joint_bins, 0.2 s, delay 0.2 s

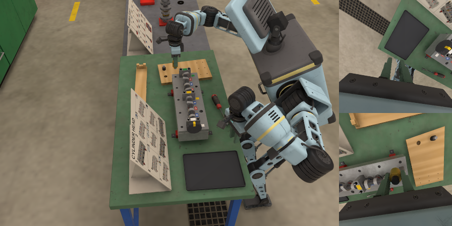R joints 123 43 -82 95 -85 102 52, 533 -240 225, 1 -1 -100, 1 -100 1, 29. L joints 149 78 -92 125 -66 110 -110, 348 366 297, 0 0 -100, 31 -95 0, 21. Torso joints 404. Base. Camera 618 1098 1229, -2 -69 -72, -100 7 -4

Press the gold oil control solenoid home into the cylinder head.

130 107 128 136 132 124 158 0 139 128 116 128 129 126 127 48 128 128 128 128
